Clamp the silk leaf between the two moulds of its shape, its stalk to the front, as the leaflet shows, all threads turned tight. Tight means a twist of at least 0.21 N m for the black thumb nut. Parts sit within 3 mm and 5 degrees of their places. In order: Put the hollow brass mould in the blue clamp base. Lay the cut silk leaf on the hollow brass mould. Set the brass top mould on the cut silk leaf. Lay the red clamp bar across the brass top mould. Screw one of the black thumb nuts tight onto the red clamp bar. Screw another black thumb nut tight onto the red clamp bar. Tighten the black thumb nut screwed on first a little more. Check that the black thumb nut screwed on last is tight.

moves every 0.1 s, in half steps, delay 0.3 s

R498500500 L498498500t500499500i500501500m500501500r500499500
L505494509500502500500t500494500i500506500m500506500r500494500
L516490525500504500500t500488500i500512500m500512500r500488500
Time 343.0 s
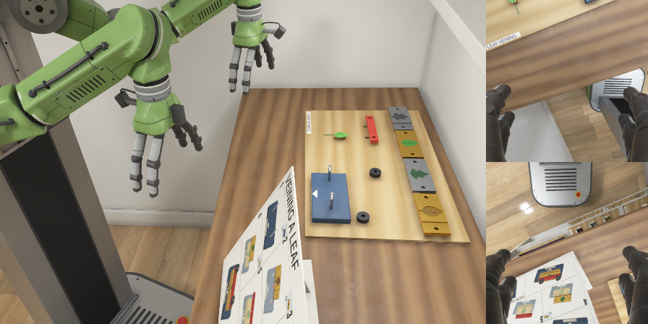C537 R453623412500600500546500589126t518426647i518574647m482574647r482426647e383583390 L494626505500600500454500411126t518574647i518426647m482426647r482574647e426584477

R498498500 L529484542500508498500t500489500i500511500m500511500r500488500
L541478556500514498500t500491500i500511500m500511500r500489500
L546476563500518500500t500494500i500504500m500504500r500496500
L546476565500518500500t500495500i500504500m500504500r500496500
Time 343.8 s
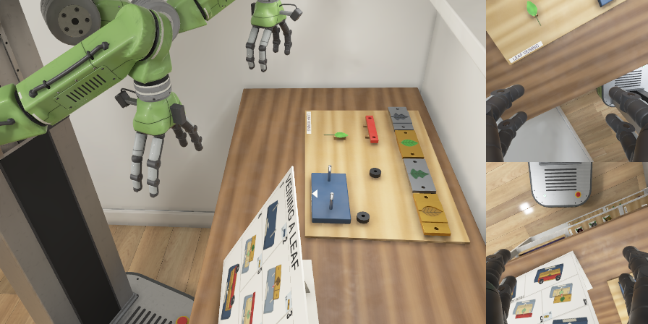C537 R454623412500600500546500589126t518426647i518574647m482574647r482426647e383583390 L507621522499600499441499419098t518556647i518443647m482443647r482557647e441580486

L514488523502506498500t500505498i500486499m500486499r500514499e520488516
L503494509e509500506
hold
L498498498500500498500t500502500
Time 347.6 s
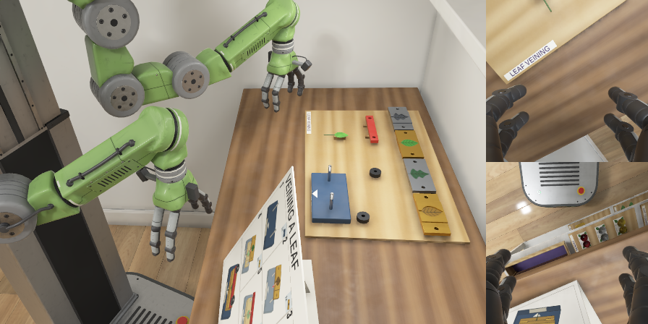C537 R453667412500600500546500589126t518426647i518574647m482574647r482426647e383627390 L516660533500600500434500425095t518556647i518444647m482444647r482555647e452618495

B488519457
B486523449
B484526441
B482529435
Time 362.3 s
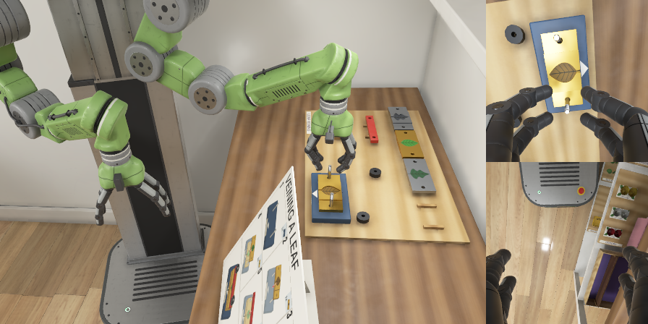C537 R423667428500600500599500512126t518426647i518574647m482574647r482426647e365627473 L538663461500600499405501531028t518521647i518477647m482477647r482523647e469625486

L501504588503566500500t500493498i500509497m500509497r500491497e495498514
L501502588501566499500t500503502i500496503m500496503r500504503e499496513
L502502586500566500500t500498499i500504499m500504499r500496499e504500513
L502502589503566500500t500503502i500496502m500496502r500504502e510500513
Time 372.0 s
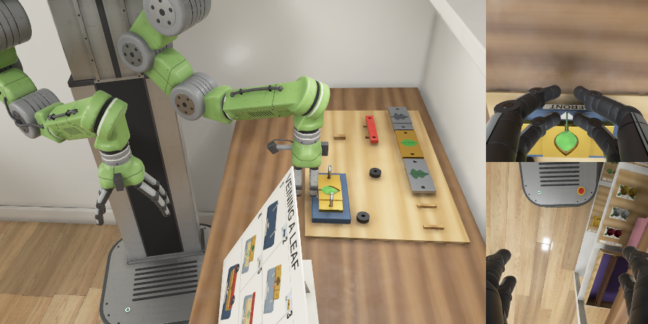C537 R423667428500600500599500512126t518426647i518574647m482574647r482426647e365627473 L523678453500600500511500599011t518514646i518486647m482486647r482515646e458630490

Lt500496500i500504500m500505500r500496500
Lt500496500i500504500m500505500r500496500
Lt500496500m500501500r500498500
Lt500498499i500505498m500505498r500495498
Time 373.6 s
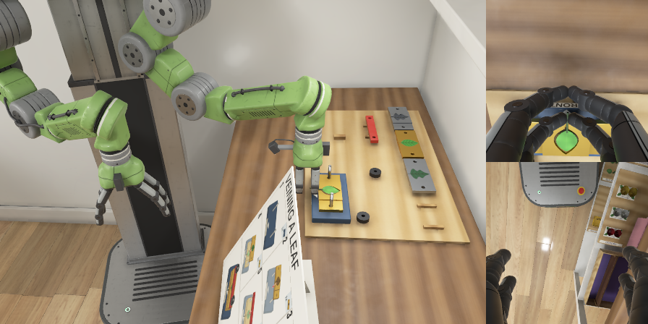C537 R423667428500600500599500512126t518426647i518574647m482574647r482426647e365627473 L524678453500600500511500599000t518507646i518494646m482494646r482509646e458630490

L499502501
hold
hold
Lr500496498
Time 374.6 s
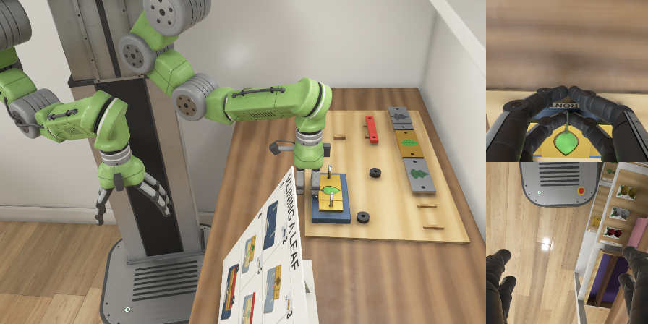C537 R423667428500600500599500512126t518426647i518574647m482574647r482426647e365627473 L524679453500600500511500599000t518509646i518493646m482492646r482510646e458631490

hold
hold
L499476501t500506500i500494500m500494500r500506500
L500448503500498500500t500512500i500488500m500489500r500512500
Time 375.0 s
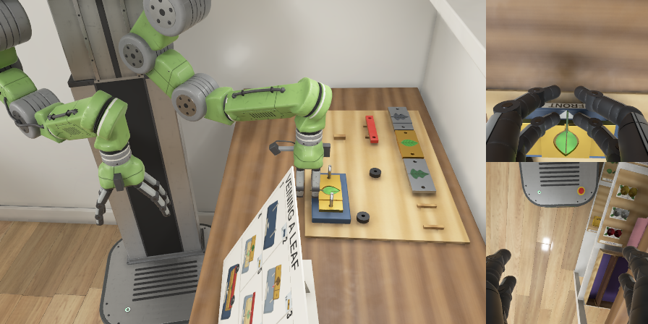C537 R423667428500600500599500512126t518426647i518574647m482574647r482426647e365627473 L524679453500600500511500599015t518516646i518485647m482484646r482516646e458631490

L516426513500490500500t500516500i500484500m500484500r500516500e520470491
L534422525500482500500t500517500i500482500m500482500r500518500e535474487
L561446540500468500500t500514500i500485500m500485500r500515500e552486484
L584478554500456500500e565494485
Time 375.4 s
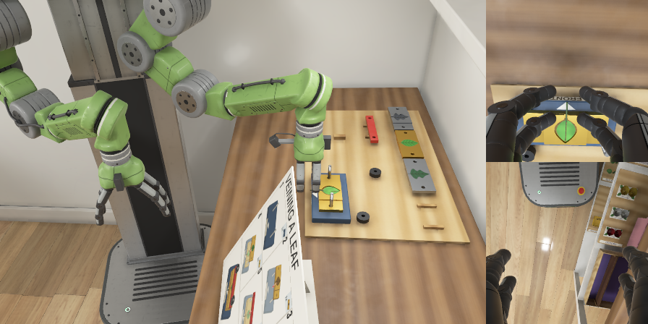C537 R423667428500600500599500512126t518426647i518574647m482574647r482426647e365627473 L525672453500600500510500600031t518524646i518477647m482477646r482523646e459628490

Re500500500 L593496560500448500500e571496491
L591500558500444500500e569488498
L587502557501442499500
L586502558503442497500
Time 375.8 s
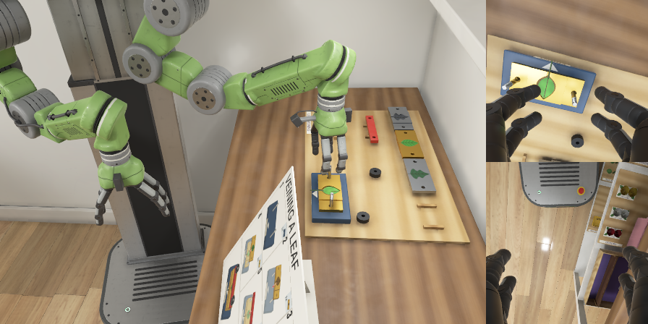C537 R423667428500600500599500512126t518426647i518574647m482574647r482426647e365627473 L540663462499600500483500599063t518540646i518461647m482460646r482540646e469625486

L584502557500440497500
L585500556500440497500
L587502557501440496500
L588502558501440496500
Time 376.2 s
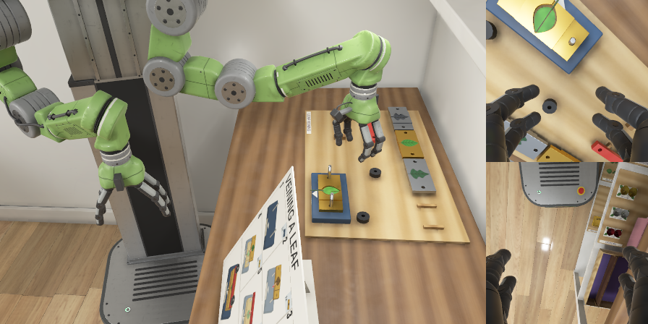C537 R423667428500600500599500512126t518426647i518574647m482574647r482426647e365626473 L559664474498600500443499582065t518541646i518460647m482460646r482540646e485622486

L588502558501442496500
L588502558501446496500
L587502557501452496500
L581500554501458496500
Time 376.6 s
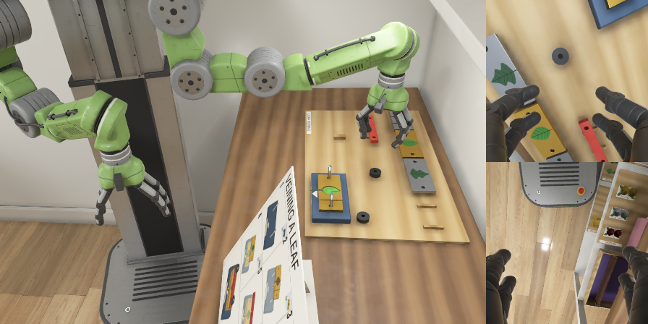C537 R423667428500600500599500512126t518426647i518574647m482574647r482426647e365626473 L579665486498600499413499550065t518541646i518460647m482460646r482540646e501616489

L564500543501468496500
L543498528501480496500
L520498514
Le507508501
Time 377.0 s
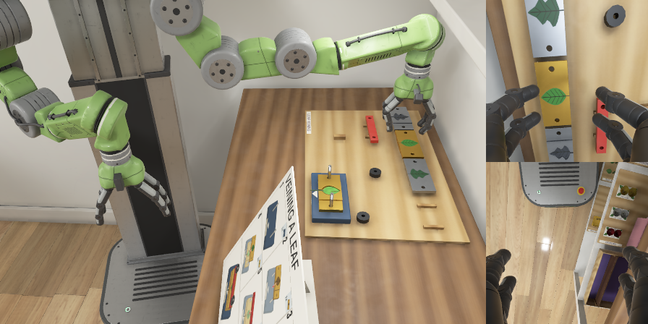C537 R423667428500600500599500512126t518426647i518574647m482574647r482426647e365626473 L597665498498600500402498517065t518541646i518460647m482460646r482540646e519608494

L500500500500500497500
hold
L499498501
L499500501
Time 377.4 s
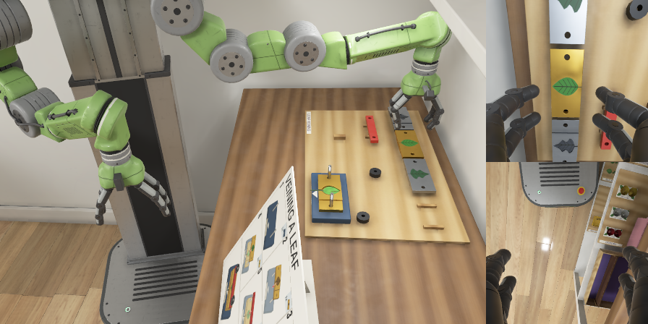C537 R423667428500600500599500512126t518426647i518574647m482574647r482426647e365626474 L601665500499600500401499512065t518541646i518460647m482460646r482540646e524604496

L499514501
L497528500
L497544500
L499554501
L497552500
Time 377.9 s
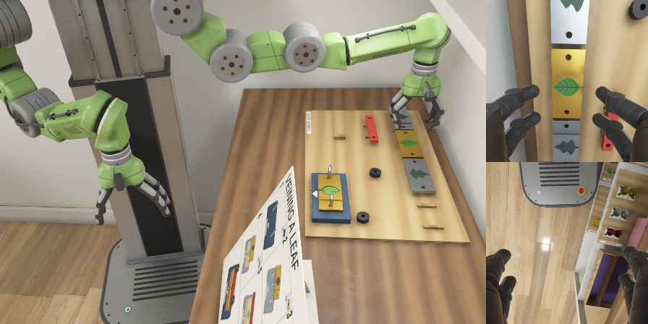C537 R423667428500600500599500512126t518426647i518574647m482574647r482426647e365626473 L601668500500600500401500511065t518541646i518460647m482460646r482540646e524606496

L497540500
L497528500
L499518501
L499508501
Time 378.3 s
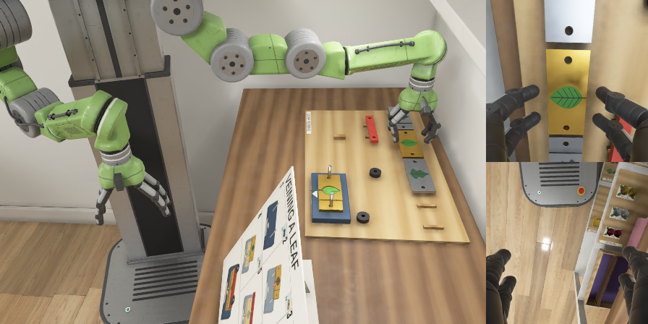C537 R423667428500600500599500512126t518426647i518574647m482574647r482426647e365626473 L601678500500600500401500511065t518541646i518460647m482460646r482540646e525609496

hold
hold
L497498500t500495500i500505500m500505500r500495500
hold
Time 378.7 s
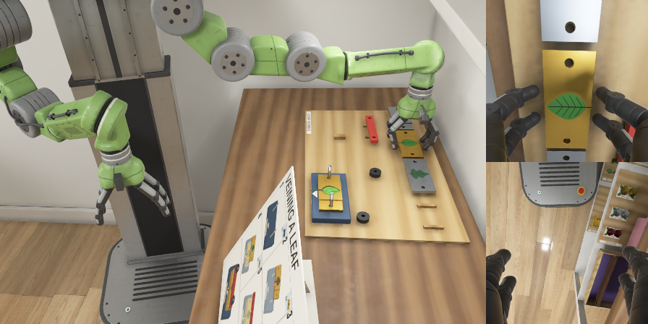C537 R423667428500600500599500512126t518426647i518574647m482574647r482426647e365626473 L602682500500600500401500511065t518541646i518460647m482460646r482540646e525611496

Lt500495500i500505500m500505500r500495500
Lt500495500i500505500m500505500r500495500
Lt500495500i500505500m500505500r500495500
Lt500501500i500505500m500505500r500500501
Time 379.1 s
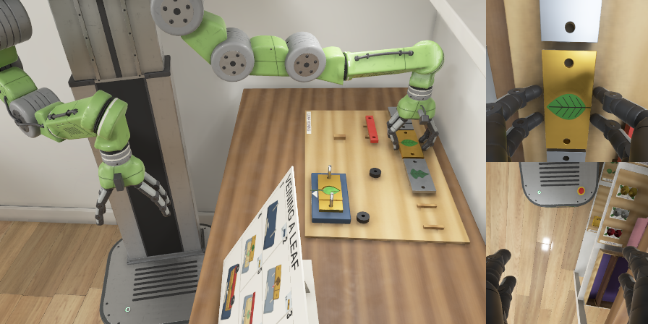C537 R423667428500600500599500512126t518426647i518574647m482574647r482426647e365626473 L601683500500600500401500511057t518537646i518463647m482463646r482537646e525611496

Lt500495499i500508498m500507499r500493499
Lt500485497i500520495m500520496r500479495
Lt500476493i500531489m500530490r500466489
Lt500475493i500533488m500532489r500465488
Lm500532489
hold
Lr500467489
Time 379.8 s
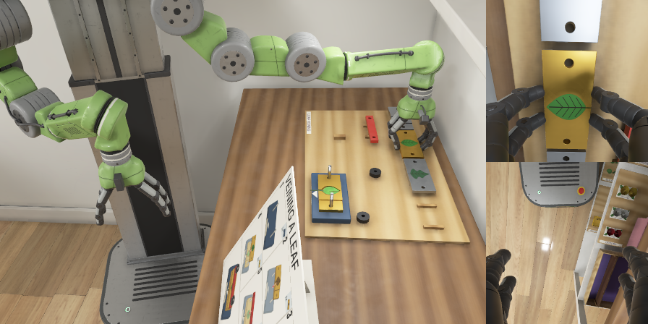C537 R423667428500600500599500512126t518426647i518574647m482574647r482426647e365626473 L601683500500600500401500511050t518533646i518468646m482468646r482533646e525611496

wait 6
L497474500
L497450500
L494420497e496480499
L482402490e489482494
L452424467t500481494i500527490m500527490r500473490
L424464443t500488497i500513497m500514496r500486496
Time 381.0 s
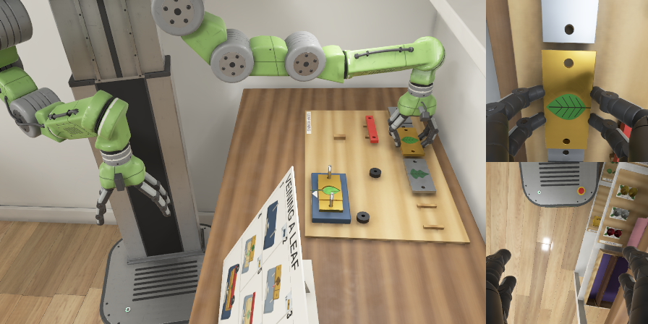C537 R423667428500600500599500512126t518426647i518574647m482574647r482426647e365626473 L602679500500600500401500511049t518533646i518468646m482468646r482533646e524610496

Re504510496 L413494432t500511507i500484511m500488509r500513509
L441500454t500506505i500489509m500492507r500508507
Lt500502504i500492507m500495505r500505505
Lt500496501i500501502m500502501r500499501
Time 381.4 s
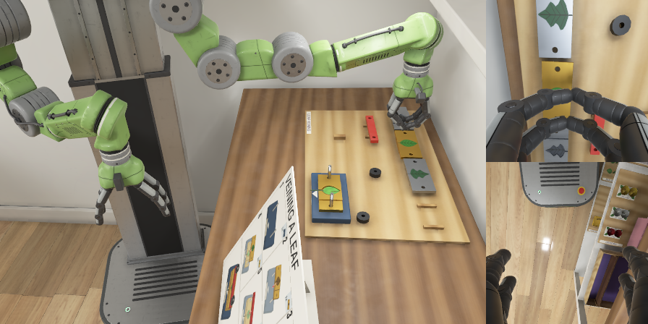C537 R423667428500600500599500512126t518426647i518574647m482574647r482426647e365626474 L593663493502600500401502512000t518510641i518499637m482495639r482506639e515611492

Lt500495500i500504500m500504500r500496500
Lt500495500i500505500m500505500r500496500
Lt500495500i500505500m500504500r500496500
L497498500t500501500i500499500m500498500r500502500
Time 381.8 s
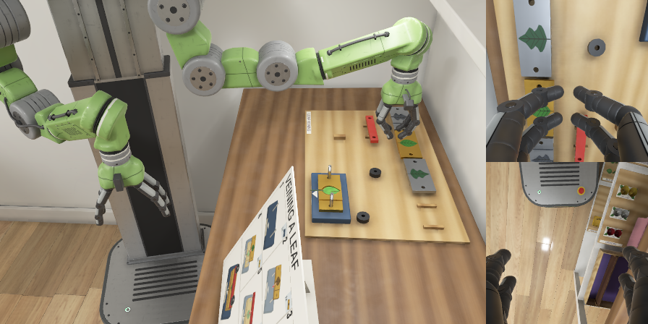C537 R423667428500600500599500512126t518426647i518574647m482574647r482426647e365627473 L585663488501600500401501511009t518514647i518489647m482488646r482513646e509613490

L509498511t500509500i500490500m500490500r500508500
L526502525t500514500i500484500m500485500r500514500
L543504539t500517500i500481500m500482500r500517500
L557506550500502500500t500517500i500480500m500482500r500519500
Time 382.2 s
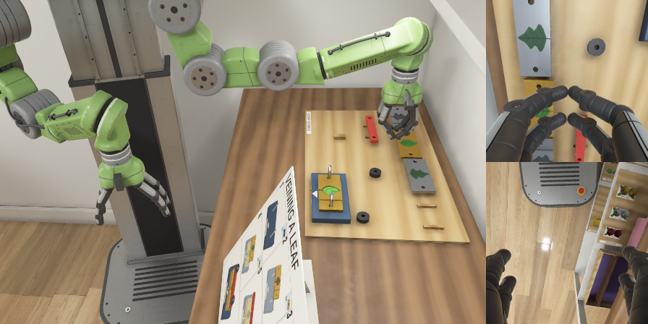C537 R423667428500600500599500512126t518426647i518574647m482574647r482426647e365627473 L585664488500600500401500511000t518509646i518493647m482492646r482509646e509613490

L553504549t500517500i500481500m500481500r500519500
L539502538t500513500i500486500m500486500r500514500
L520500522
L506496508501500496500i500496500
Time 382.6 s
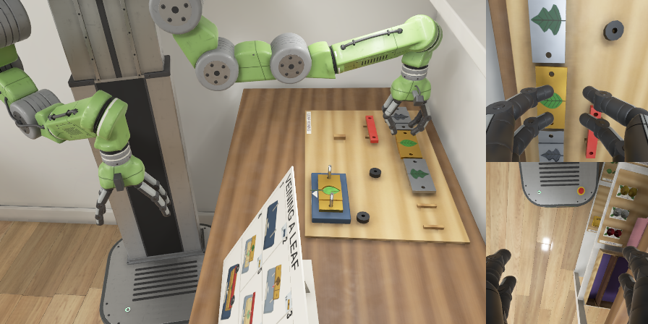C537 R423667428500600500599500512126t518426647i518574647m482574647r482426647e365627473 L594665495499600500401499512039t518528647i518473647m482473646r482527646e518609493

hold
hold
hold
hold
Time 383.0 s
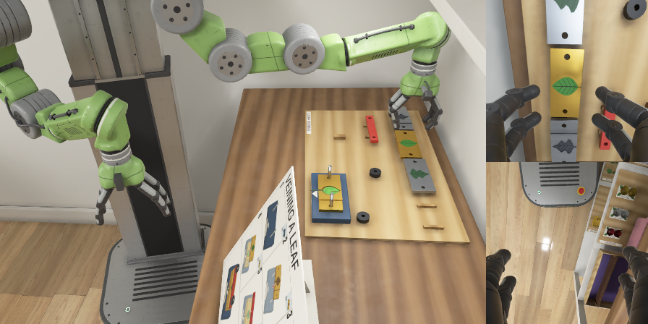C537 R423667428500600500599500512126t518426647i518574647m482574647r482426647e365627473 L600665500499600500401499512065t518541647i518460647m482460646r482540646e523606496

L499500501
L499500501
hold
hold
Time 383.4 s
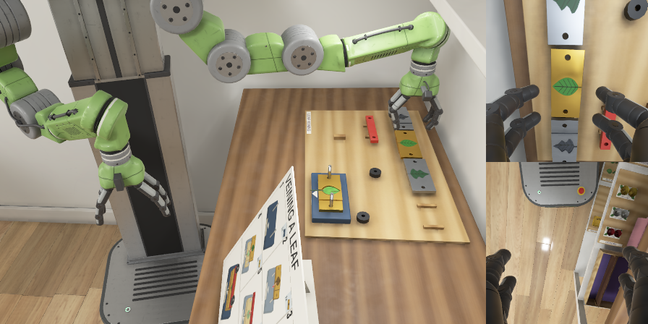C537 R423667428500600500599500512126t518426647i518574647m482574647r482426647e365627473 L600665500500600500401500512065t518541647i518459647m482460646r482540646e523606495

L497514503
L499530501500502500500
L497546500
L497554500
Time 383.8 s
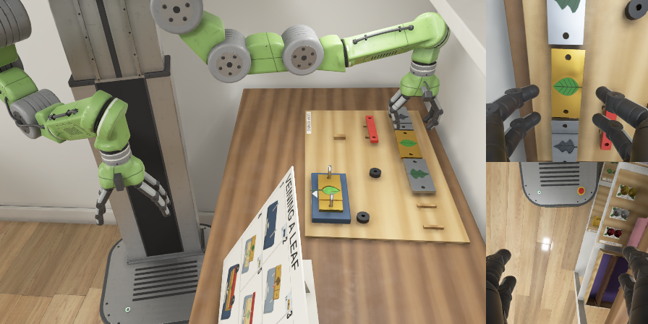C537 R423667428500600500599500512126t518426647i518574647m482574647r482426647e365627473 L601666500500600500401500512065t518541647i518459647m482460646r482540646e523606495

L499552501
L499540501
L497528500
L496520501
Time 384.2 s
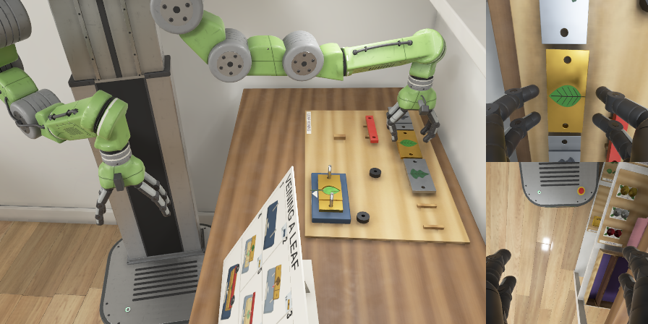C537 R423667428500600500599500512126t518426647i518574647m482574647r482426647e365627473 L600677500500600500401500513066t518541647i518459647m482460646r482540646e523610495

L497508500
hold
hold
hold
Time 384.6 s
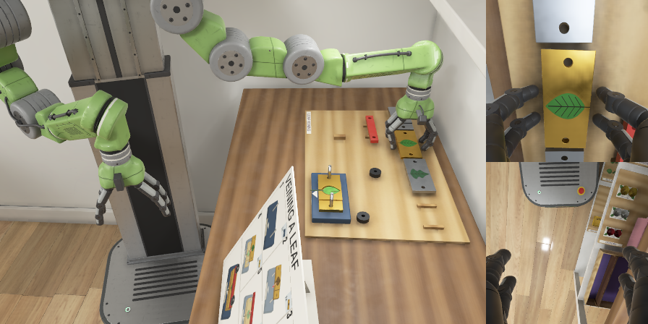C537 R423667428500600500599500512126t518426647i518574647m482574647r482426647e365627473 L600683500500600500401500513066t518541647i518459647m482460646r482540646e524613495

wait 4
Lt500495500i500505500m500505500r500495500
hold
Lt500495500i500505500m500505500r500495500
Lt500495500i500505500m500505500r500495500
Lt500495500i500505500m500505500r500495500
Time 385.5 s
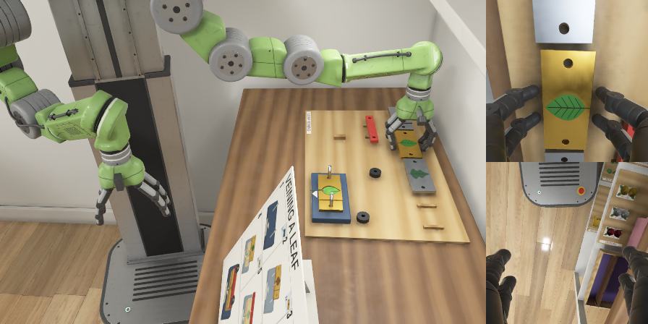C537 R423667428500600500599500512126t518426647i518574647m482574647r482426647e365627473 L600683500500600500401500513061t518539647i518461647m482462646r482538646e523613495

Lt500495500i500501500m500500501r500495500
Lt500495499i500508499m500507499r500493499
Lt500486497i500521495m500521495r500480496
L499496501t500478493i500534489m500534489r500469490
Lt500477493i500535488m500535488r500467489
hold
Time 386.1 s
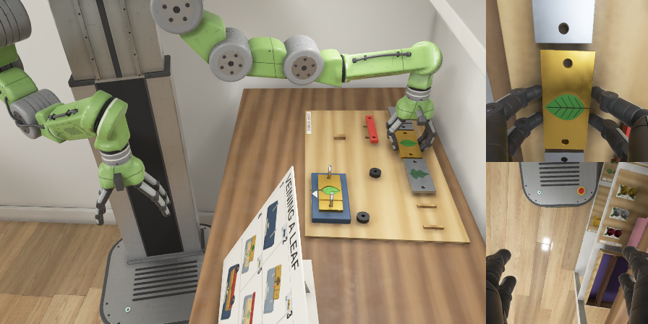C537 R423667428500600500599500512126t518426647i518574647m482574647r482426647e365627473 L600683500500600500401500513052t518533647i518465647m482465647r482533647e523613495

Lt500477493
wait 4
L497494503
hold
hold
L497494500
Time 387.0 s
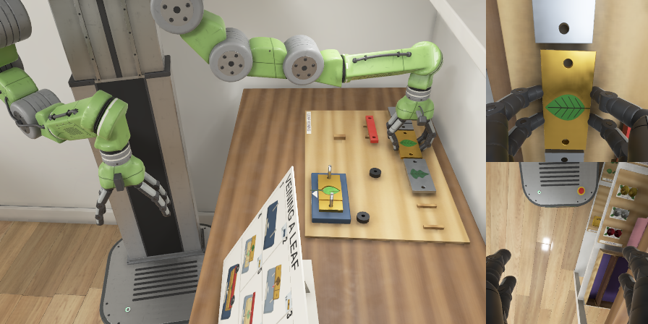C537 R423667428500600500599500512126t518426647i518574647m482574647r482426647e365627473 L600683500500600500401500513049t518532646i518467646m482467646r482532646e523613495

hold
L497490500
L497472500
L497450500
L494422497
L483406489
L454422467e466500483
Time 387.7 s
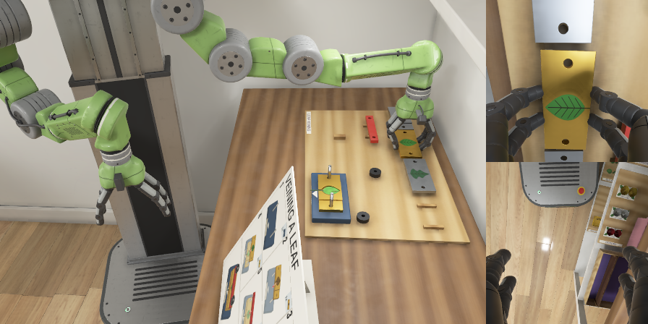C537 R423667428500600500599500512126t518426647i518574647m482574647r482426647e365627473 L600680500500600500401500513049t518532646i518467646m482467646r482532646e523612495

L424454443
L409484430
L407494426
L406502425499498504500
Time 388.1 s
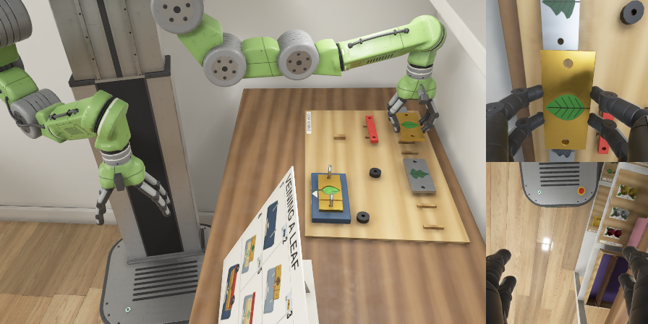C537 R423667428500600500599500512126t518426647i518574647m482574647r482426647e365627473 L596665497501600500401501513049t518532646i518467646m482467646r482532646e518610494

L407502426
L406502428500498503500
L406502428
L406502428e431516488
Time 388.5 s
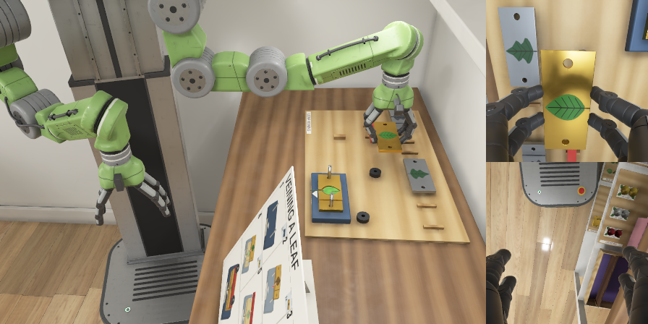C537 R423667428500600500599500512126t518426647i518574647m482574647r482426647e365627473 L577664481501600500401501513049t518532646i518467646m482467646r482532646e500616488

L406502428497498503500
L413500432
L423500439
L440500455
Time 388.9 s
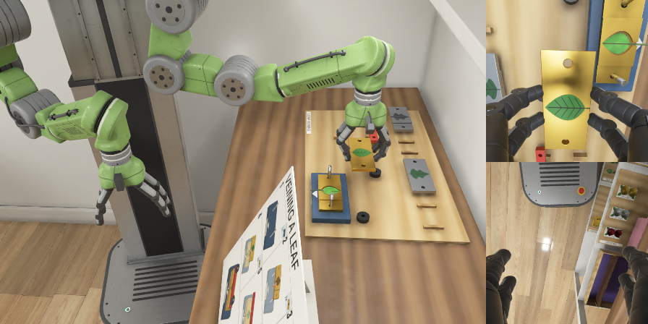C537 R423667428500600500599500512126t518426647i518574647m482574647r482426647e365627473 L557665466501600501401501512049t518532646i518467646m482467646r482532646e483619484

L457500469
L479498485
L491496494
L496496501
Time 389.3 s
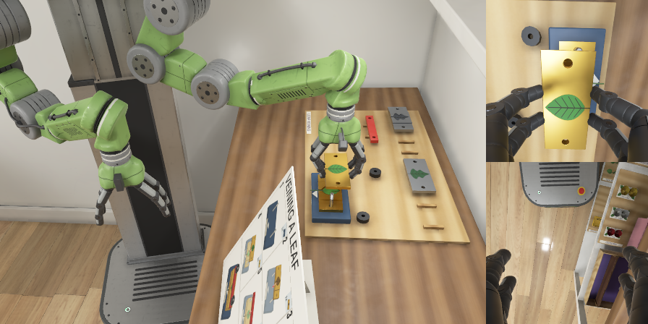C537 R423667428500600500599500512126t518426647i518574647m482574647r482426647e365627473 L541665453501600500401501511049t518532646i518467646m482467646r482532646e471620484

Le510526496
hold
hold
hold
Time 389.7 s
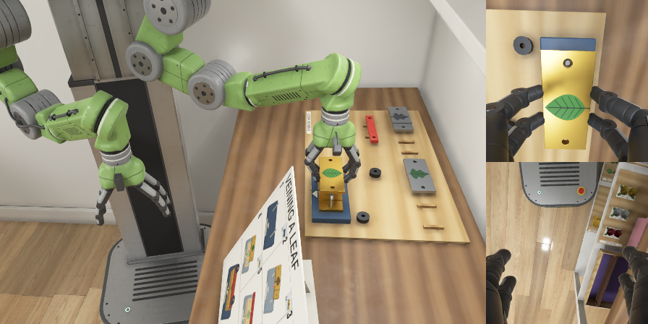C537 R423667428500600500599500512126t518426647i518574647m482574647r482426647e365627473 L538666451500600500401500511049t518532646i518467646m482467646r482532646e470620484

hold
L499496501
hold
L499496501
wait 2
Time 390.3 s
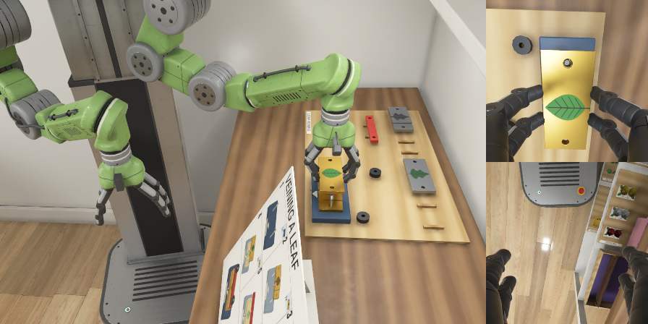C537 R423667428500600500599500512126t518426647i518574647m482574647r482426647e365627473 L538666451500600500401500511049t518532646i518467646m482467646r482532646e470621484

hold
L497496503
L499498504500498500500
L499500504
L497504503
L499506501
L499506501
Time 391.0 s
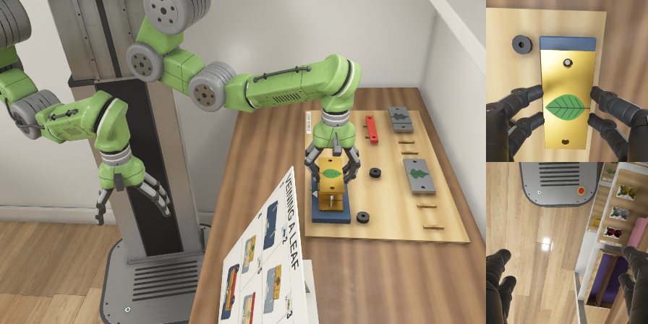C537 R423667428500600500599500512126t518426647i518574647m482574647r482426647e365627473 L538667451500600500401500511049t518532646i518467646m482467646r482532646e470621484

L499504501
L496504501
L496504501
L497506503
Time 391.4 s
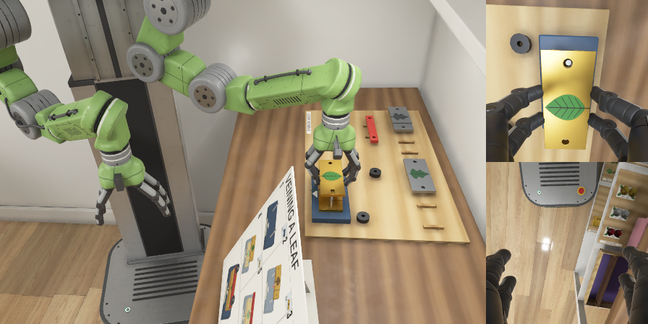C537 R423667428500600500599500512126t518426647i518574647m482574647r482426647e365627473 L538669451500600500401500510049t518532646i518467646m482467646r482532646e470622484

L499504501
L499504501
L499506501
L497506503
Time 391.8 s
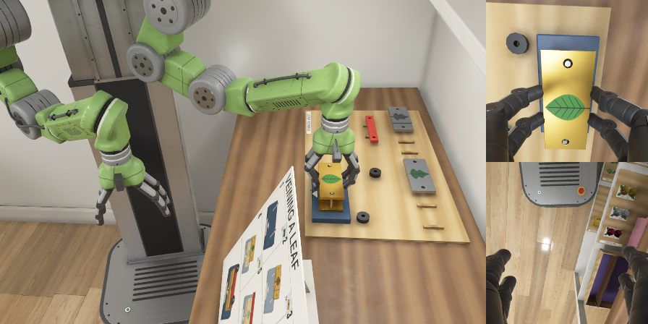C537 R423667428500600500599500512126t518426647i518574647m482574647r482426647e365627473 L538671451500600500401500510049t518532646i518467646m482467646r482532646e470624484

L497504503
L496504501
L497504500
L499504501
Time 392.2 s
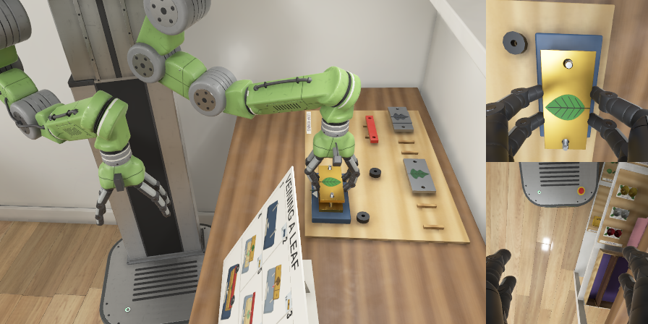C537 R423667428500600500599500512126t518426647i518574647m482574647r482426647e365627473 L538674451500600500401500510049t518532646i518467646m482467646r482532646e470625484

L499504501
L499506501
L499506501
L497504503
